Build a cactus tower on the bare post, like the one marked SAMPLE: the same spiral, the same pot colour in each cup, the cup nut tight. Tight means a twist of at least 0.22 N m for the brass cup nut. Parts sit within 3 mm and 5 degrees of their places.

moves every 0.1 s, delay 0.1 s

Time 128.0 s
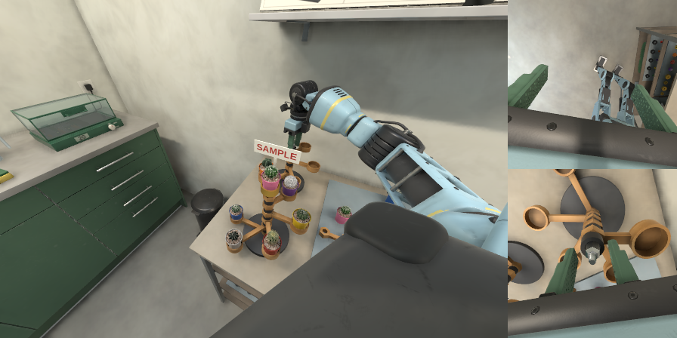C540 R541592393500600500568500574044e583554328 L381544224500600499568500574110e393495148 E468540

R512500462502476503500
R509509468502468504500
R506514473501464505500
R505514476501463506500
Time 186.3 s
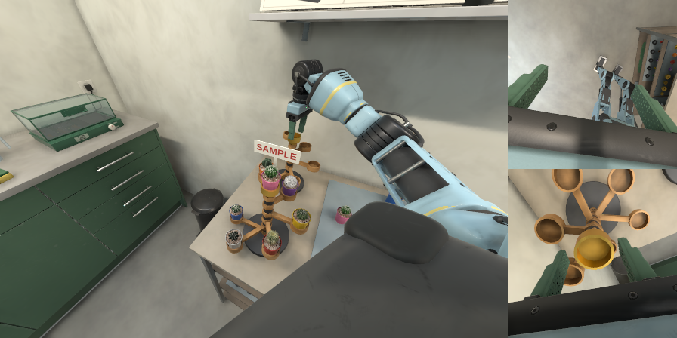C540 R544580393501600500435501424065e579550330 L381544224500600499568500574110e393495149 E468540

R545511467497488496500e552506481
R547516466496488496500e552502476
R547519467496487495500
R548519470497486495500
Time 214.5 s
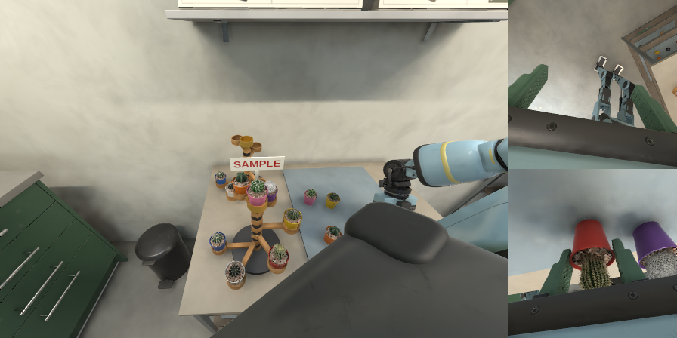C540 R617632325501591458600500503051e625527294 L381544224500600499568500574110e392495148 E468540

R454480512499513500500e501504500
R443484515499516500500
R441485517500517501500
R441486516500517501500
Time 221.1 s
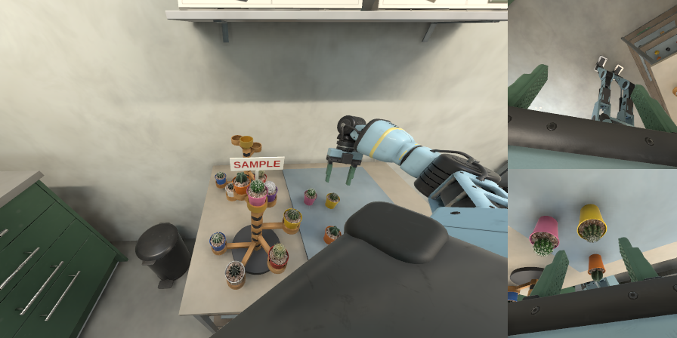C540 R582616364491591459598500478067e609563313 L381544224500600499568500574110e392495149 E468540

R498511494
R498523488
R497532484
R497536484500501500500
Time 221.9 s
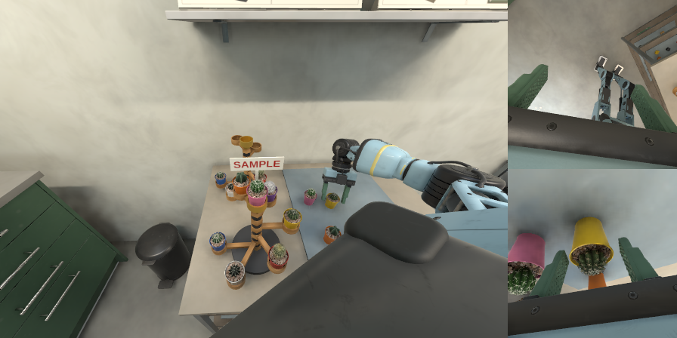C540 R580636356490590459597500478067e611567309 L381544224500600499568500574110e392495149 E468540

hold
R500500500500500500471
hold
hold
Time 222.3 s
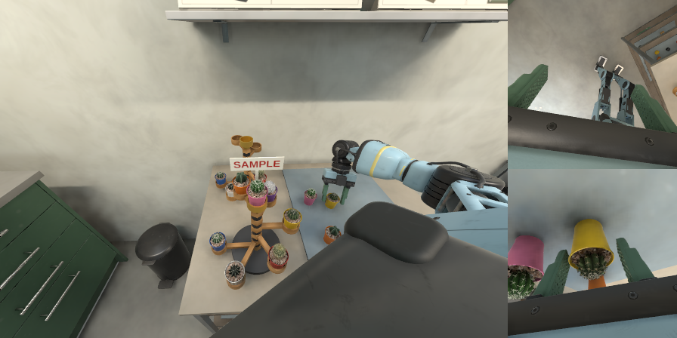C540 R580636356490591459597500478051e612568309 L381544224500600499568500574110e392495149 E468540

hold
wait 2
R499485501500501500500
R496469502500504500500
R486455505500516500500
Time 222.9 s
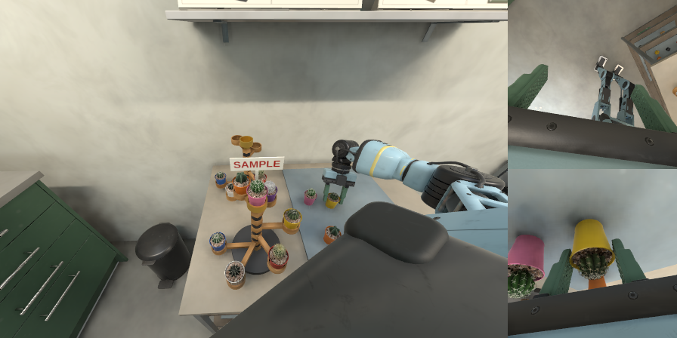C540 R580632356490591459597500476051e613565308 L381544224500600499568500574110e392495149 E468540

R474451508500528500500
R463451513500533500500
R455457517499533500500
R448465519499530501500
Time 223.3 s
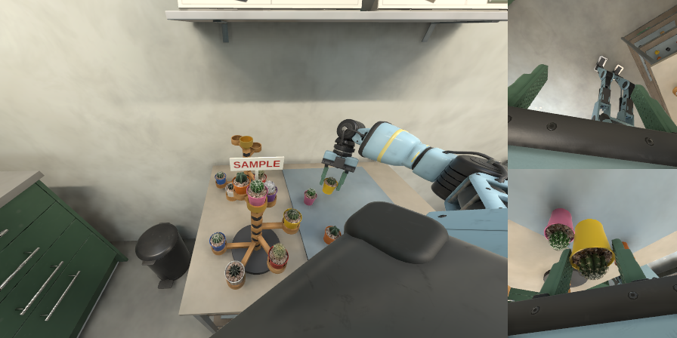C540 R567612361475591467580500440051e612561310 L381544224500600499568500574110e392495149 E468540

R444473520500526501500
R442479521500523500500
R441483521500521500500
R442485521500519500500
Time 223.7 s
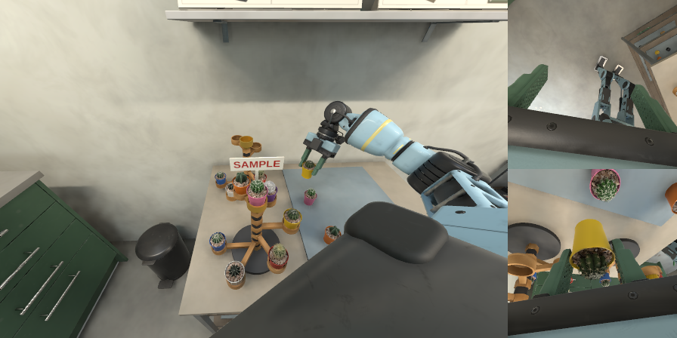C540 R543601369464591478553500415051e600565318 L381544224500600499568500574110e392495149 E468540

R446487520500517500500
R456489516500514500500
R468492512500511500500
R483495507
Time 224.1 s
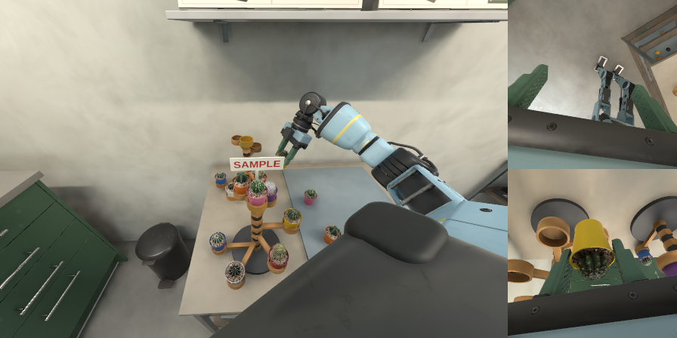C540 R522596377460591486532499405051e586567325 L381544224500600499568500574110e393495149 E468540

R495498502501502501500
hold
hold
R496502511
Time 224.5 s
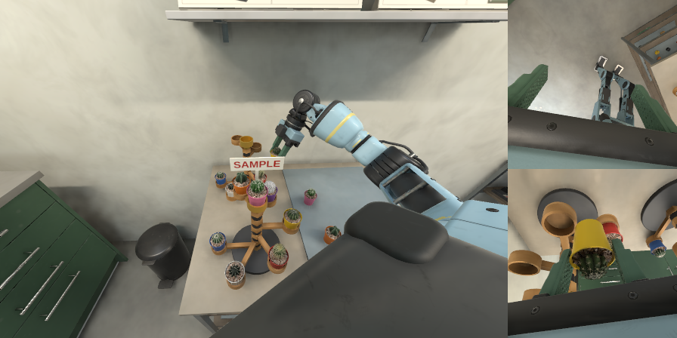C540 R520595378459591489528500404051e586567325 L381544224500600499568500574110e392495149 E468540

R492504523
R491505525
R493505520500500499500
R496506512
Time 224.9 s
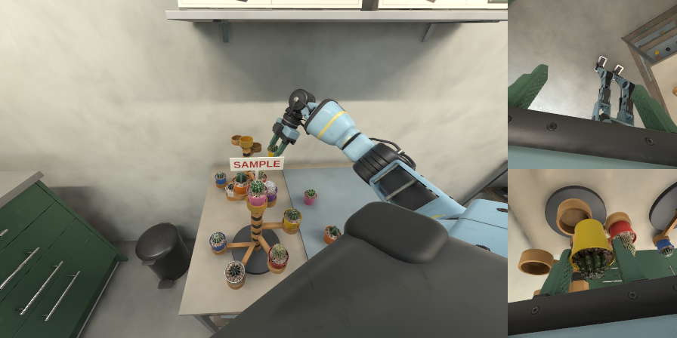C540 R517597386459590488528500404051e576565329 L381544224500600499568500574110e393495149 E468540

R498507505
R500507502
R500507501
R500508500
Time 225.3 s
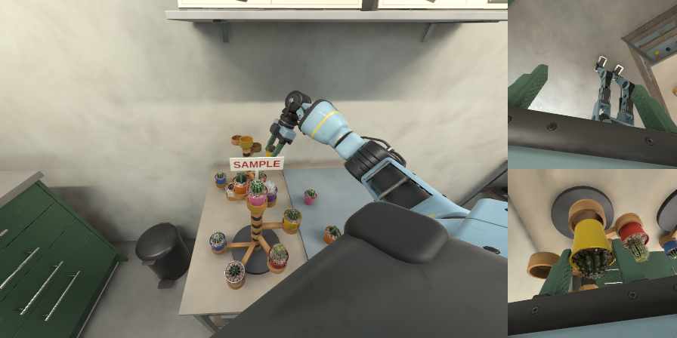C540 R516599389460591488528500404051e574565329 L381544224500600499568500574110e392495149 E468540

R500508500
R501509500
R500509500
R500509500
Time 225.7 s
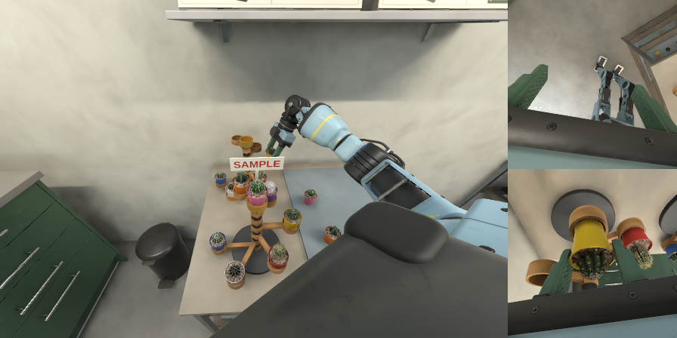C540 R516604389460591488528500404051e574567328 L381544224500600499568500574110e392495149 E468540

R500507500
hold
hold
R500500500500500500513
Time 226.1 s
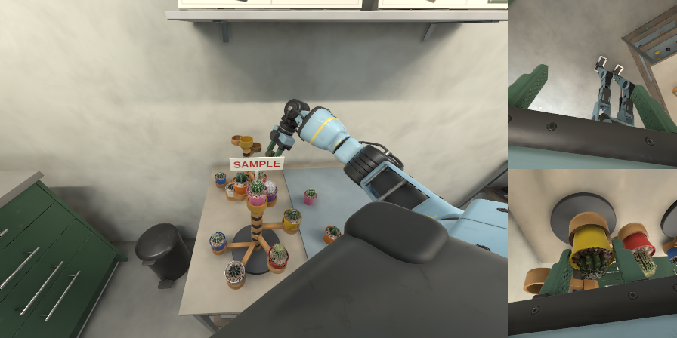C540 R516606389460591488528500404051e574568328 L381544224500600499568500574110e392495149 E468540

hold
hold
hold
hold
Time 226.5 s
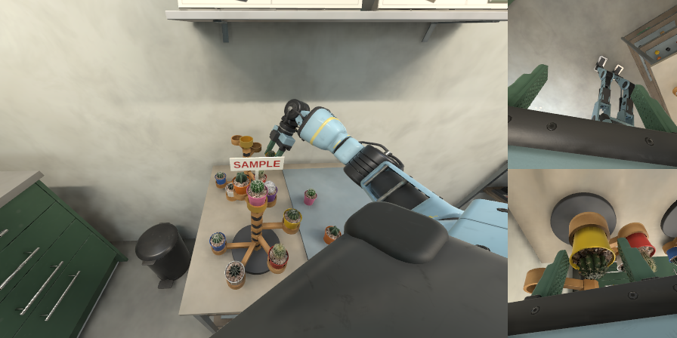C540 R516606389460591488528500404064e574568328 L381544224500600499568500574110e392495149 E468540

hold
R504487501
R508473502
R512464502
R517465499500501501500
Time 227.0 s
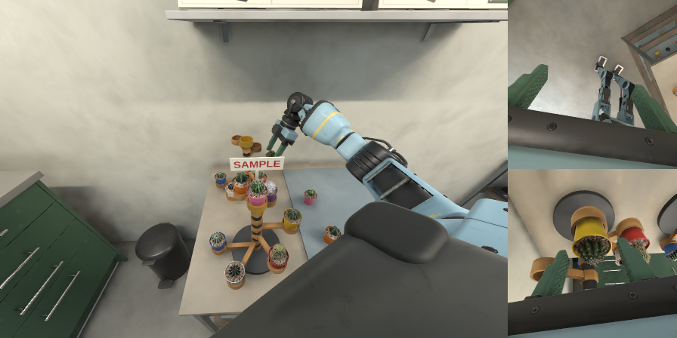C540 R518598389460591488528500404064e575565329 L381544224500600499568500574110e392495149 E468540

R530478490499504502500
R543496479499507503500
R551507471499509504500
R553511469499509504500
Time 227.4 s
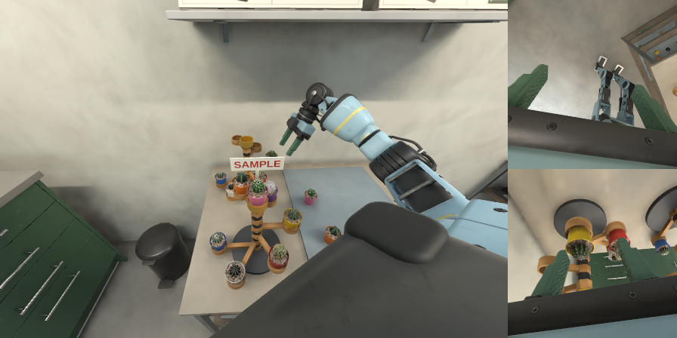C540 R535592382455589492519501402064e595564321 L381544224500600499568500574110e392495149 E468540

R552513468498509504500
R551513468498508505500
R548512470499508505500
R545511472499508504500
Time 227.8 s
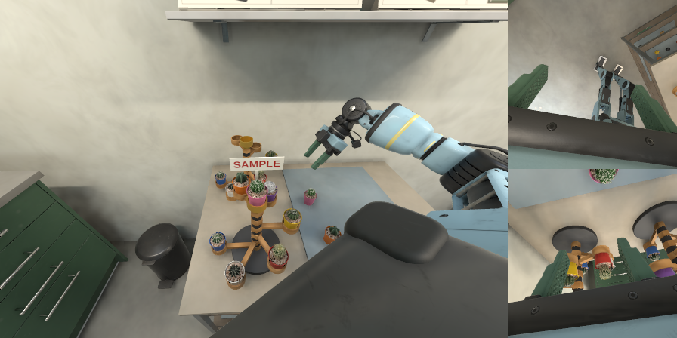C540 R557597369449586497507500400064e621550303 L381544224500600500568500574110e392495149 E468540

R546511472499508504500e522429464
R549512471500509504503e514443465
R553513471500509504500
R553513470500509504500
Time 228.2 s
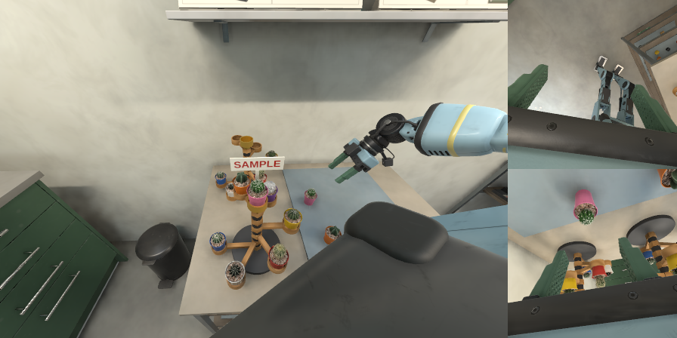C540 R575601358445583503496500400067e628529291 L381544224500600499568500574110e393495149 E468540

R552513470500509504500
R552513470500509504500
R552513470500509504500e510497470
R552513470501509504500e510502470
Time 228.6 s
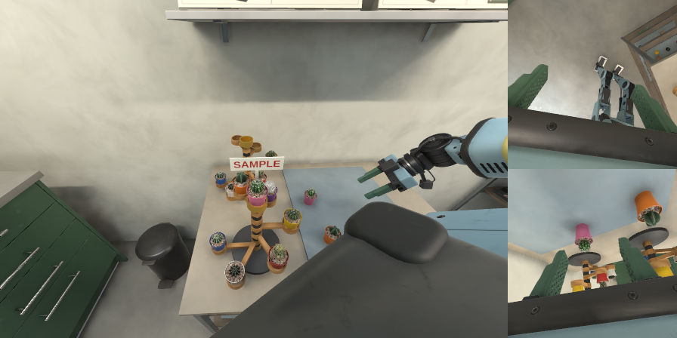C540 R600607344440579512480500402067e633520274 L381544224500600500568500574110e393495149 E468540

R551513470501509503500e508503473
R551513470500509503500e507505477
R552512470500509504500e507509479
R552513470501509504500e507512481
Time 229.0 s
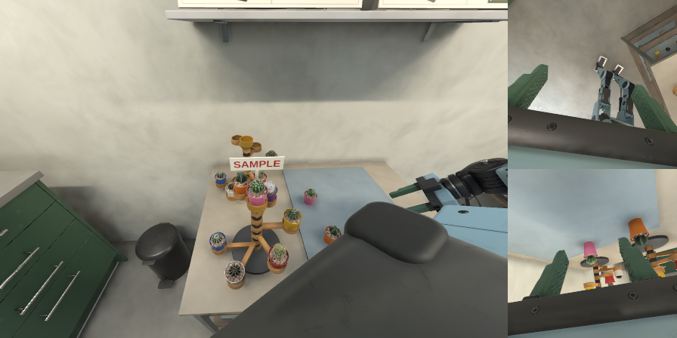C540 R622613331438575522467500406067e636522263 L381544224500600500568500574110e393495149 E468540

R551513471501508503500e506515483
R549512472501508503500
R541510476501507503500
R532507482501505502500
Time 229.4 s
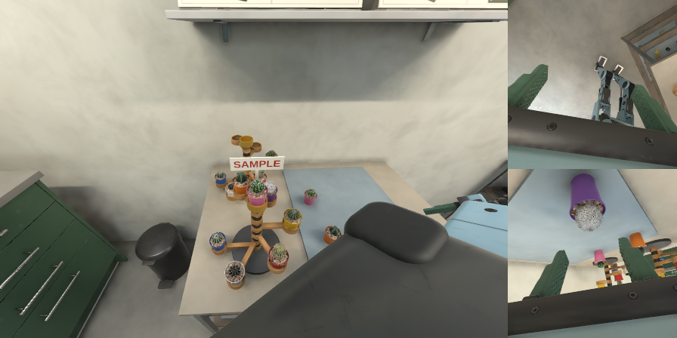C540 R642617319437571531456500410067e638529257 L381544224500600500568500574110e392495149 E468540

R519505490501503501500
hold
hold
hold
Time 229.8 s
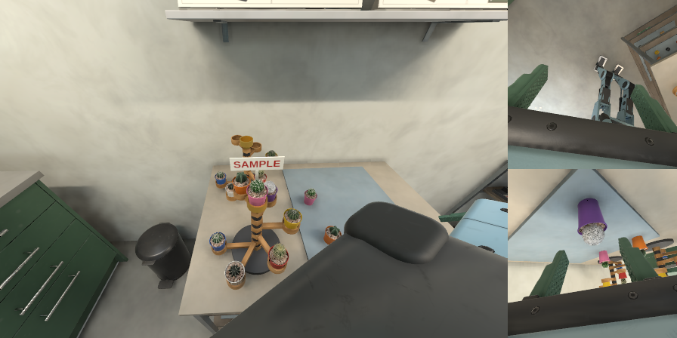C540 R647619316437570533454500411067e639531257 L381544224500600500568500574110e393495149 E468540

R491508505
R481517509
R474524512
R475527512
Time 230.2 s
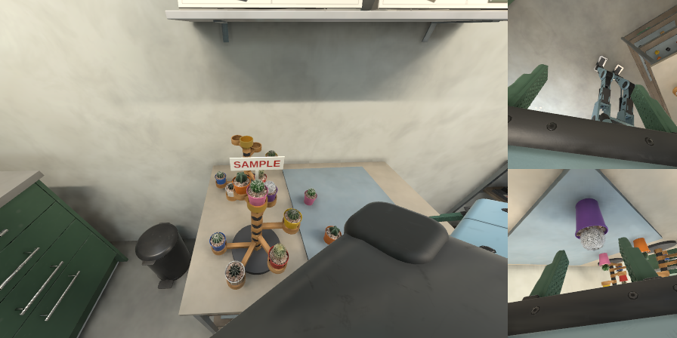C540 R641625319437570533454500411067e639533259 L381544224500600499568500574110e393495149 E468540

R482527509
R491524505500501499500
R498515501
R500505500
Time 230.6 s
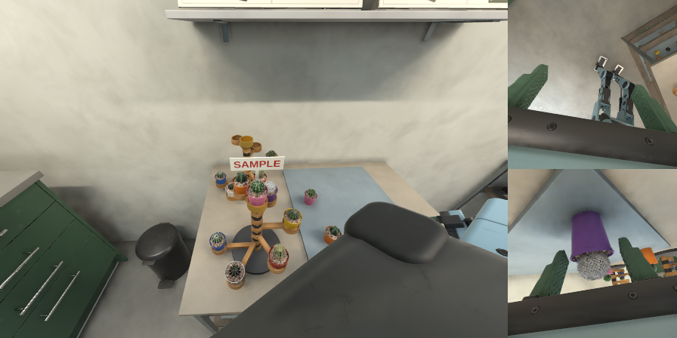C540 R635634322438571533453500412067e639538262 L381544224500600499568500574110e393495149 E468540

hold
R500499500500499500471
hold
hold
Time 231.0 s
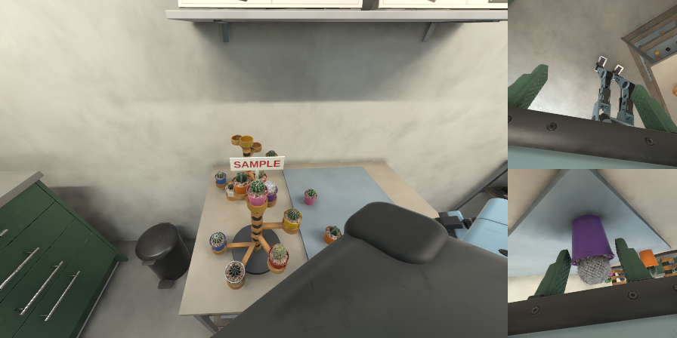C540 R636635322438571533454500411051e639538263 L381544224500600499568500574110e393495149 E468540

hold
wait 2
R497487502
R492474505e499481489
R478470513499499500500e498478492
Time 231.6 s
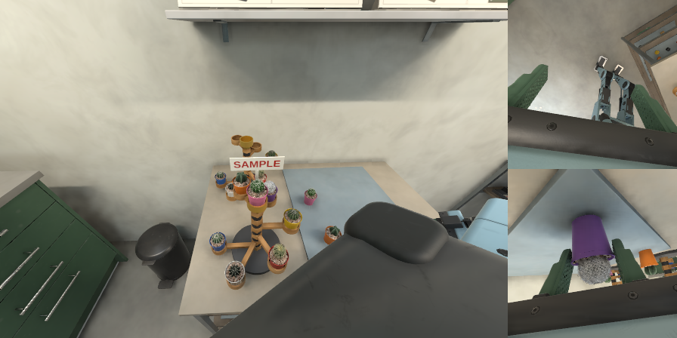C540 R635631322438571533454500411051e639534261 L381544224500600499568500574110e392495148 E468540

R462472522500498500500
R452475528500497501500
R450477530500497501500
R450478530500497500500
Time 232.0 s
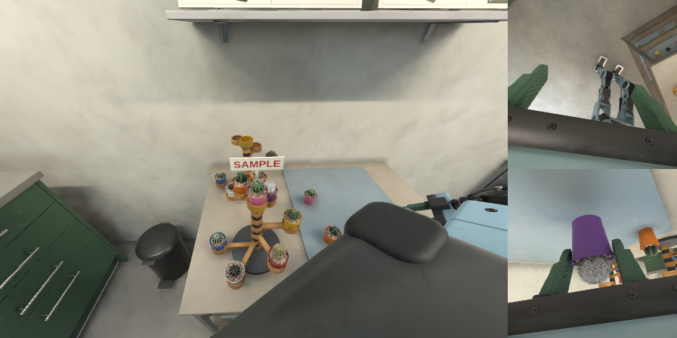C540 R619620332437571530456500410051e637526263 L381544224500600499568500574110e393495149 E468540

R450478529500497500500
R450478529500496501500e495494517
R451477530500497501500e494497519
R451477530501497500500e493497522
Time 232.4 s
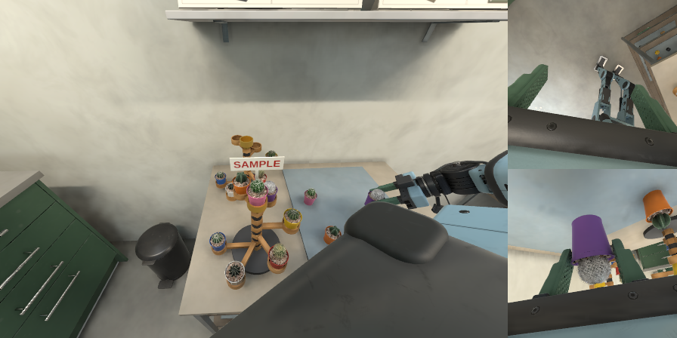C540 R600612343436571527460499408051e635523269 L381544224500600499568500574110e393495149 E468540

R451478529500497500500e492499524
R450477530500497501500
R450478530500497501500
R451477530501497500500
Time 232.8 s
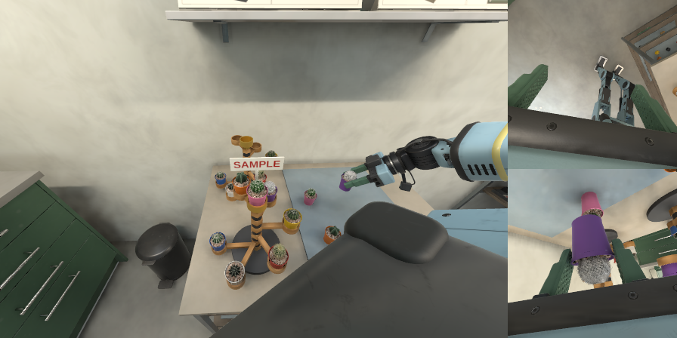C540 R578602356434571524465499406051e632523280 L381544224500600499568500574110e392495149 E468540

R451477530501497500500
R450477530500497500500e490527530
R450477530500497501500e491546529
R454478528501497501500
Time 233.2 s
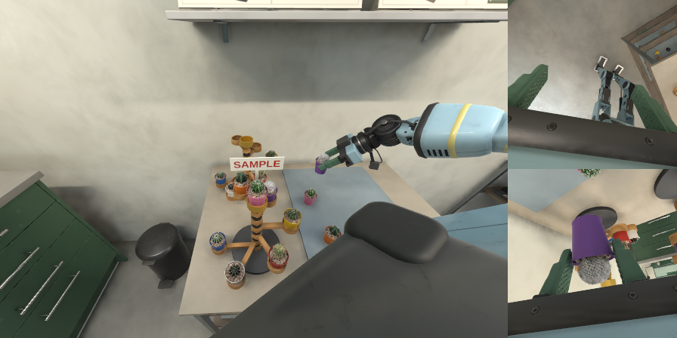C540 R554592371433572520470499405051e626535296 L381544224500600499568500574110e393495149 E468540

R459480526
R461481527501499500500e465565534
R456483529501498500500
R449485530501498500500
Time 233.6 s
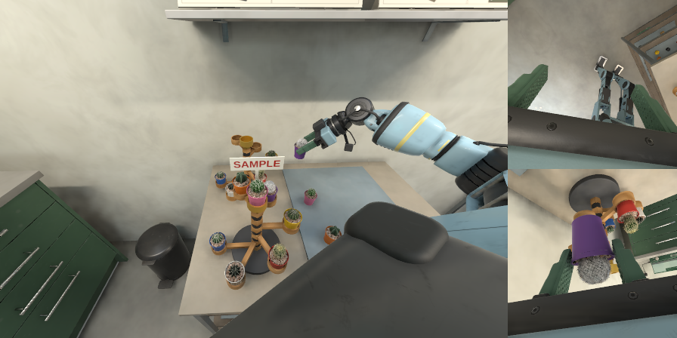C540 R539585380432571519473499404051e617557306 L381544224500600499568500574110e392495149 E468540

R446493531500498500500
R446498531
R448505531501499500500
R455509527
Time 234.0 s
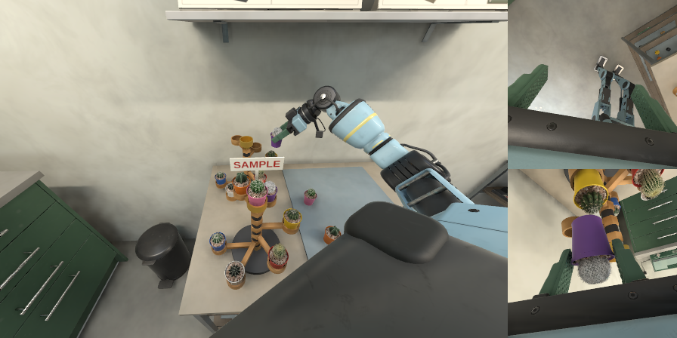C540 R516582394431571516476499403051e592567322 L381544224500600499568500574110e393495149 E468540

R466510521
R479508514
R492504507
R499501502
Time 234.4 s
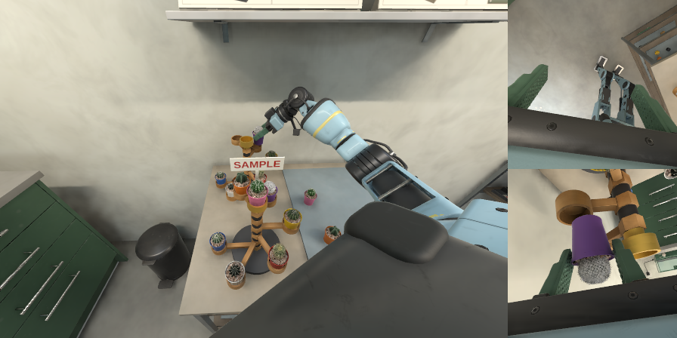C540 R501585403431571516476499403051e574567328 L381544224500600499568500574110e393495149 E468540

hold
hold
hold
R498502507
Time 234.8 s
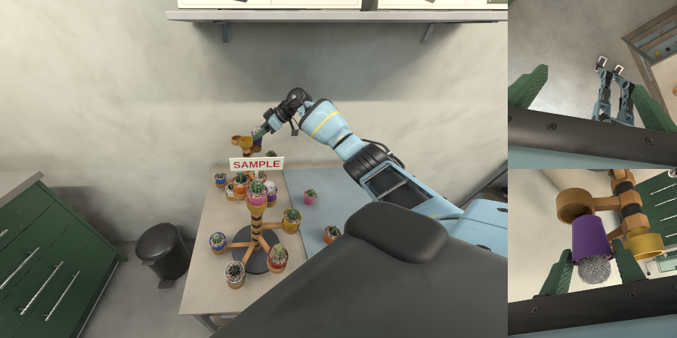C540 R501586403431571517476500403051e573567329 L381544224500600499568500574110e392495149 E468540

R496504513
R496506510
R498507504
R500507501
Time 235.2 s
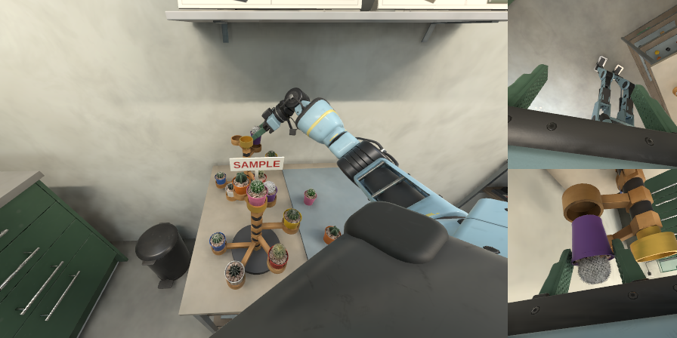C540 R499588407431571516476499403051e569566330 L381544224500600499568500574110e393495149 E468540

R501506500
R501507500
R500508500
R500509500
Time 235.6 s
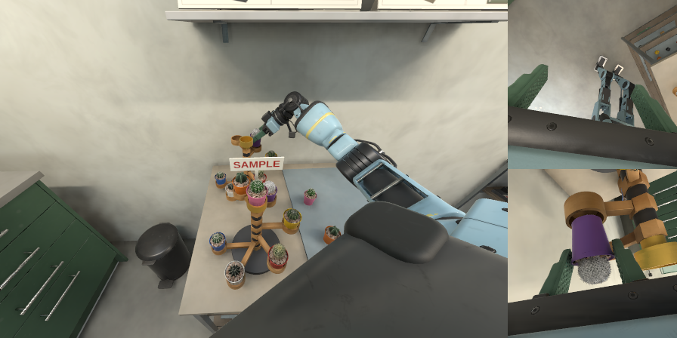C540 R500591407431571517476500403051e569567329 L381544224500600499568500574110e392495149 E468540

R500509500
R500509500
R500507500
hold
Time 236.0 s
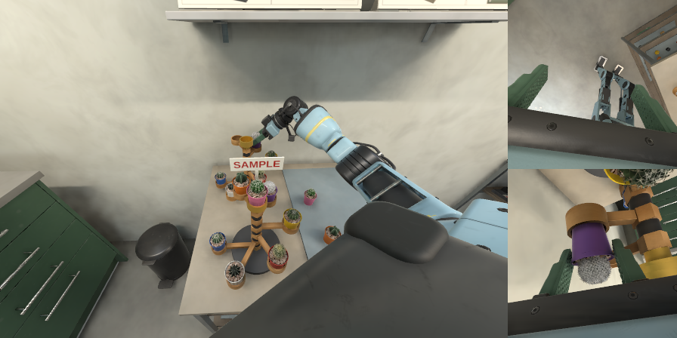C540 R499595407431571517476500403051e569569329 L381544224500600499568500574110e392495149 E468540

hold
R500500500
hold
R500500500500500500513
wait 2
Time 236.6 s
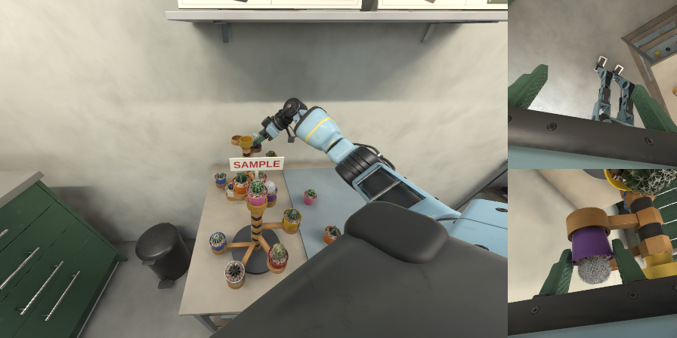C540 R499595407431571517476500403063e569569329 L381544224500600499568500574110e392495149 E468540

hold
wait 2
R506489498
R513478496
R519470495500499500500
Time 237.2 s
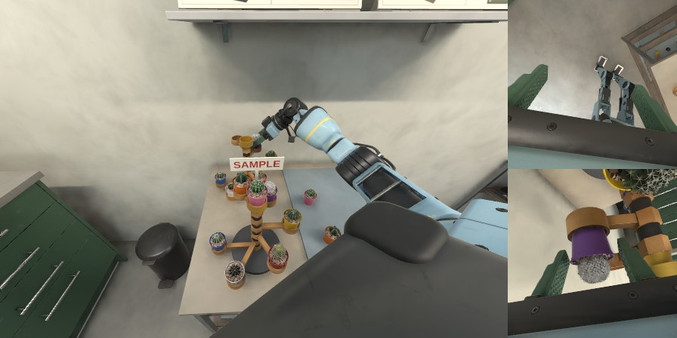C540 R501592406431571517476500403064e572568329 L381544224500600499568500574110e393495149 E468540

R522472491500498500500
R528485480500493500500
R533502467500487500500
R536514460500484500500
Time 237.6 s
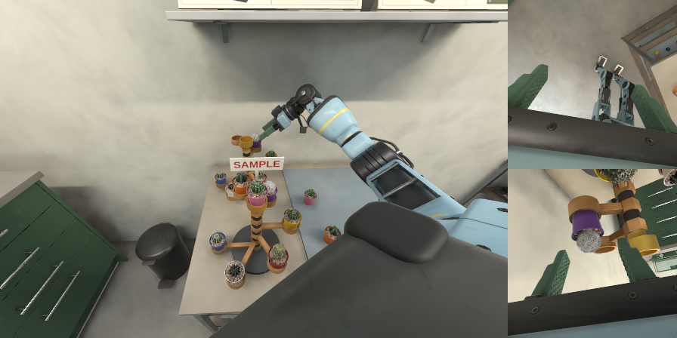C540 R510583402431571514481500402064e580566327 L381544224500600500568500574110e393495149 E468540

R537520457500483500500
R536523455499482500500
R536522455499482500500
R537522456500482500500
